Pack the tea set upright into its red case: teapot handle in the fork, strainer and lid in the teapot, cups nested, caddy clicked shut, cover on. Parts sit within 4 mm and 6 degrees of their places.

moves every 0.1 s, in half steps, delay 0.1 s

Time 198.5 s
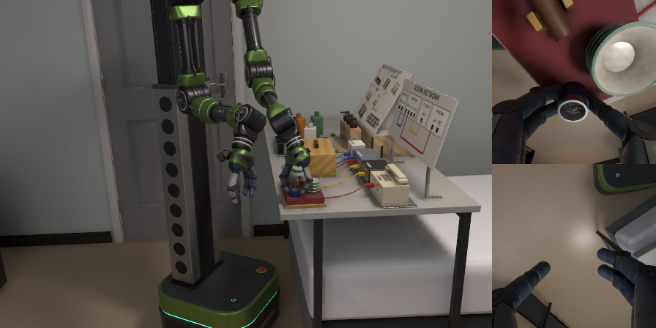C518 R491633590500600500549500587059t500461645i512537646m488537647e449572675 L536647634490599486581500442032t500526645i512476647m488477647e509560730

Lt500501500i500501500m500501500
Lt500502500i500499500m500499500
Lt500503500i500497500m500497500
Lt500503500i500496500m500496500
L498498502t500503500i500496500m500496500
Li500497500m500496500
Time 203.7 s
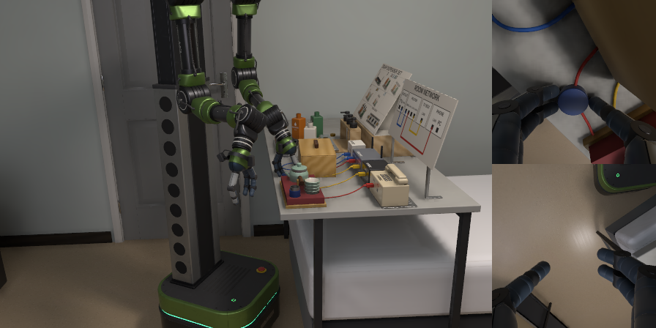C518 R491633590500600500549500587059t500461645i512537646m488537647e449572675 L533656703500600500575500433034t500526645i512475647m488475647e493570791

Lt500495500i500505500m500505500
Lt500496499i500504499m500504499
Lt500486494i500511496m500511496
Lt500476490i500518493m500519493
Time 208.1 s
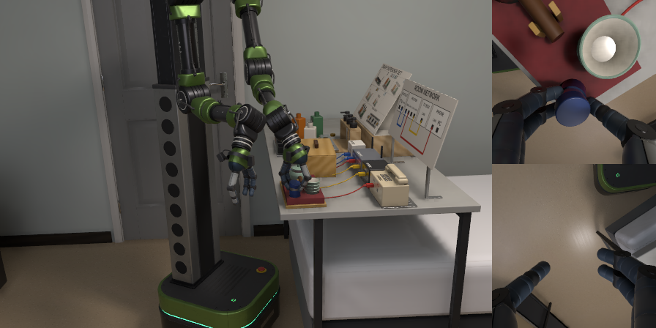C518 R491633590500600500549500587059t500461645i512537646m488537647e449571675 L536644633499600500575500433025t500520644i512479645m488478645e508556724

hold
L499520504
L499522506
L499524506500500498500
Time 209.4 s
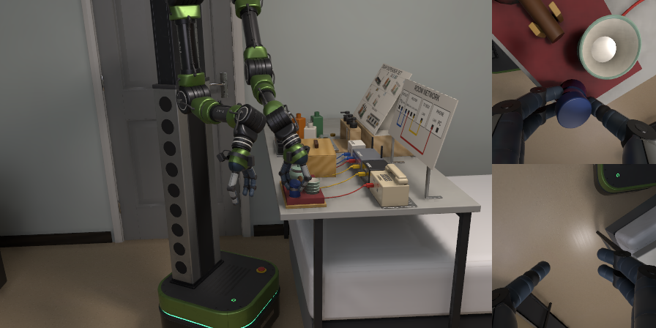C518 R491633589500600501549499587059t500461645i512537646m488537647e449572675 L536644633499600501575501433027t500522644i512478645m488477645e508556724

Lt500503500i500497500m500497500
Lt500503500i500496500m500496500
Lt500507501i500494501m500494501
Lt500507501
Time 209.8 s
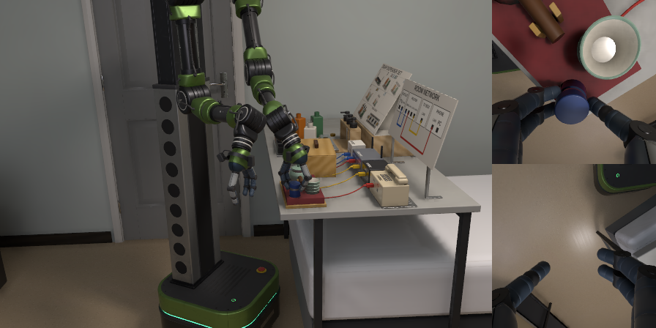C518 R491633590500600500549500587059t500461645i512537646m488537647e449572675 L536644633500600500575500433034t500525644i512474645m488474645e508557725

Lt500505501i500496501
Lm500498501
hold
Lt500501500
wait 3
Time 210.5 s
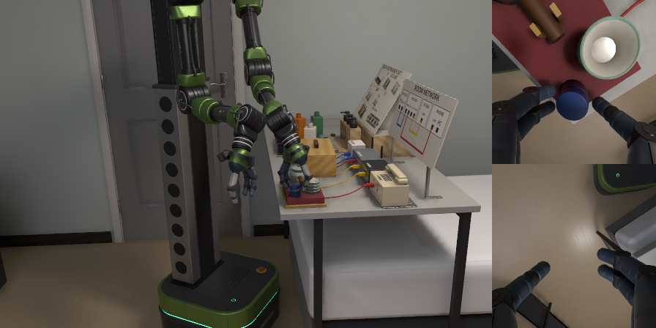C518 R491633590500600500549500587059t500461645i512537646m488537647e449572675 L536644633500600500575500433045t500532645i512470646m488469647e508557725

L498490502
L498478502
L500464500
L500458500
L500466500
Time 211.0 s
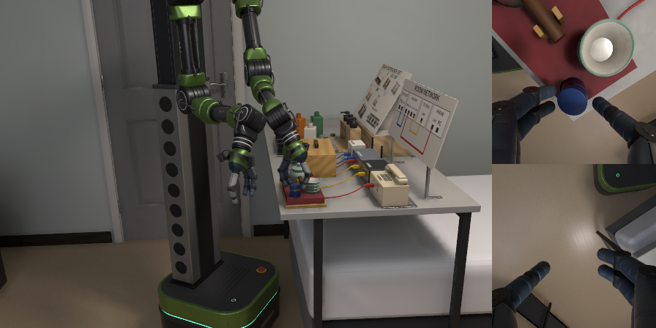C518 R491633590500600500549500587059t500461645i512537646m488537647e449572675 L536639633500600500575500433046t500532645i512470646m488469647e508558726

L500478502
hold
Lt500497500i500504500m500504500
Lt500496500m500505500
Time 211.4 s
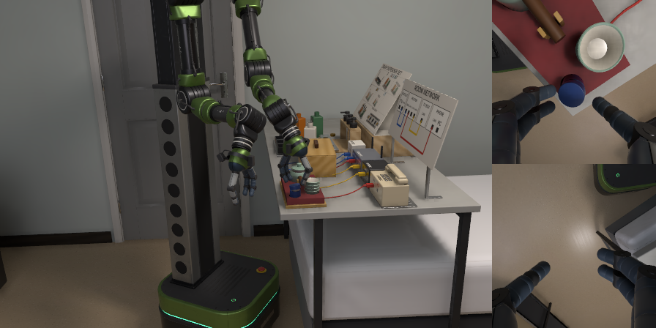C518 R491633590500600500549500587059t500461645i512537646m488537647e449572675 L536637633500600500575500433042t500530645i512471646m488471647e508558727

Lt500496500i500504500m500505500
Lt500496500i500504500m500505500
Lt500496500i500504500m500505500
Lt500496500i500504500m500505500
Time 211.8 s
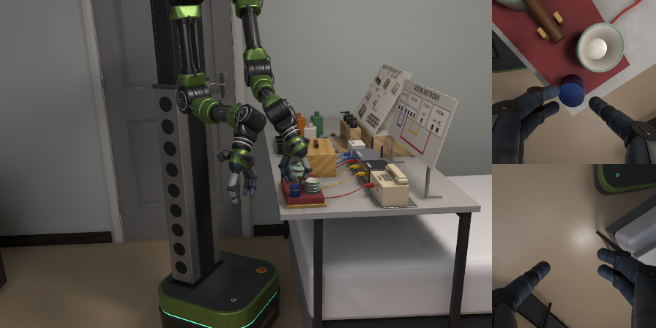C518 R491633590500600500549500587059t500461645i512537646m488537647e449572675 L536637633500600500575500433032t500525645i512476646m488477647e508558727

Lt500496500i500504500m500505500
Lt500496500i500504500m500505500
Lt500496500i500504500m500505500
Lt500496500i500504500m500505500
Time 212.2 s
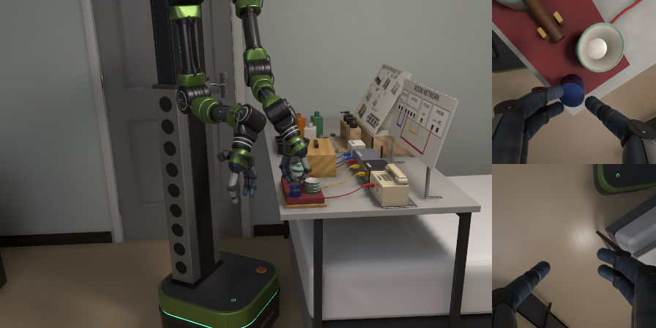C518 R491633590500600500549500587059t500461645i512537646m488537647e449572675 L536637633500600500575500433023t500521645i512480646m488482647e508558727

Lt500496500i500504500m500505500
Lt500496500i500504500m500505500
Lt500496500i500504500m500505500
Lt500496501i500504501m500505500
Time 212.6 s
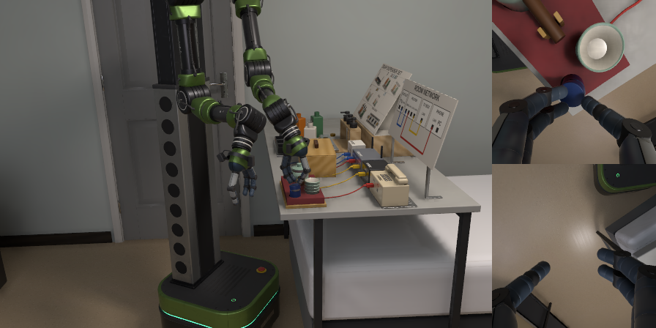C518 R491633590500600500549500587059t500461645i512537646m488537647e449572675 L536637633500600500575500433013t500516645i512485646m488488647e508558727

Lt500496501i500504501m500505500
Lt500495500i500505500m500505500
Lt500494500i500506500m500505500
Lt500494500i500506500
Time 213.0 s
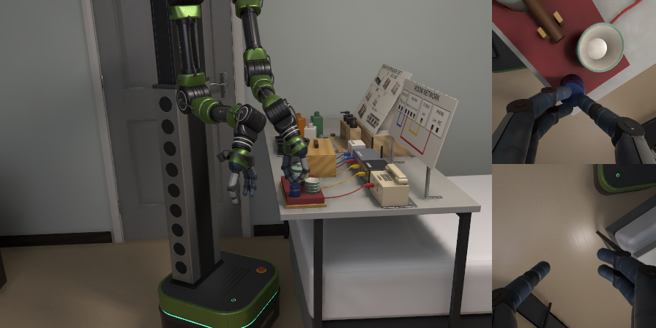C518 R491633590500600500549500587059t500461645i512537646m488537647e449572675 L536637633500600500575500433000t500510646i512491647m488494647e508558727

L498500502t500495500i500506500
L498506502t500496498i500504498m500504498
L498512502t500491495i500508496m500508496
L498514502t500486493i500511495m500511495
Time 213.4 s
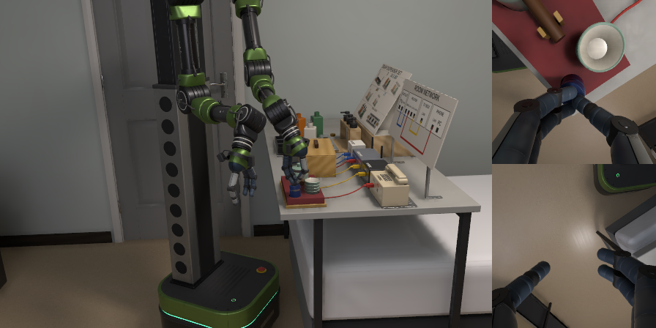C518 R491633590500600500549500587059t500461645i512537646m488537647e449572675 L536638633500600500575500433000t500505644i512496646m488497646e508558726

L500514502t500488494i500509496
L500514502t500496499i500503499m500504499
L500514502t500500501i500499500m500501500
L499520504
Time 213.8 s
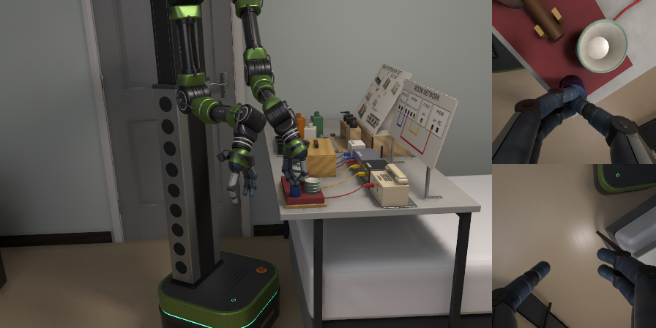C518 R491633590500600500549500587059t500461645i512537646m488537647e449571675 L536639633500600500575500433000t500504644i512497645m488498646e508557726

L499522504t500494497i500504498m500505498
L499522504t500489494i500509496m500510496
Lt500488493i500511495m500511495
L499522506i500510496
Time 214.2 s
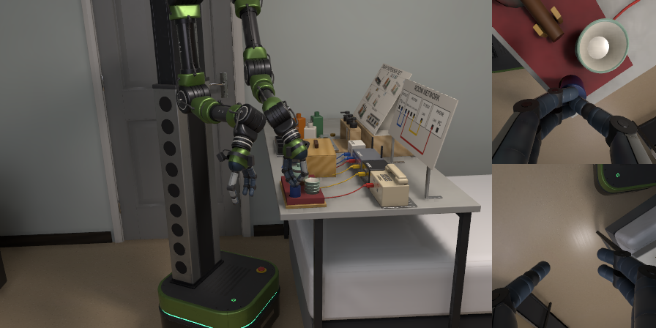C518 R491633590500600500549500587059t500461645i512537646m488537647e449571675 L536640633500600500575499433000t500502643i512497645m488498645e508557725

hold
hold
L499508506
L499494506t500490495
L500468510500496502500t500496498i500502499m500503499
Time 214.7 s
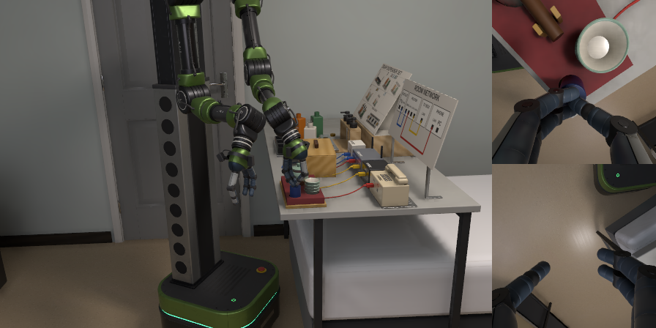C518 R491633590500600500549500587059t500461645i512537646m488537647e449572675 L536640633500600500575500433000t500502643i512498645m488498645e508557725

L503438518500492500500t500509501i500491501m500491501
L513412546500484500500t500517502i500483501m500483501
L521406581500480500500t500517502m500483501
L532420614500476500500i500489501m500489501
